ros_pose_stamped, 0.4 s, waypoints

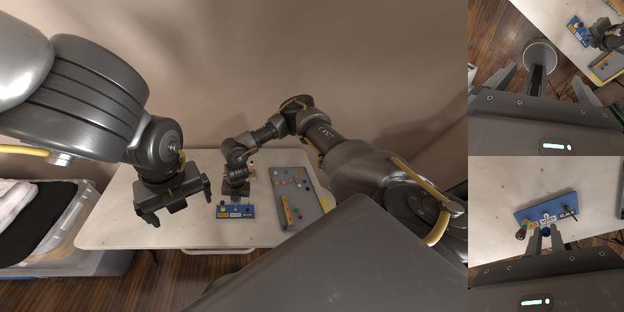R 415 -204 129, 0 0 -100, -55 -83 0, 18. L 317 -10 430, 0 0 -100, 0 -100 0, 110. Base. Camera 120 -38 780, 60 -32 -73, -47 -88 0
right_pose: {position: {x: 0.4145, y: -0.2037, z: 0.1293}, orientation: {x: -0.958, y: 0.287, z: 0.001, w: 0.001}}
right_gripper: {position: 0.0181}
left_pose: {position: {x: 0.3167, y: -0.0101, z: 0.4297}, orientation: {x: -1.000, y: 0.000, z: 0.000, w: 0.000}}
left_gripper: {position: 0.1100}
base: {forward: 0.0000, left: 0.0000, turn_left: 0.000}

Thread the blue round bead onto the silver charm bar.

right_pose: {position: {x: 0.4148, y: -0.2037, z: 0.0798}, orientation: {x: -0.958, y: 0.287, z: 0.001, w: 0.002}}
right_gripper: {position: 0.0004}
left_pose: {position: {x: 0.3165, y: -0.0100, z: 0.4297}, orientation: {x: -1.000, y: 0.000, z: 0.000, w: 0.000}}
base: {forward: 0.0005, left: 0.0000, turn_left: 0.000}
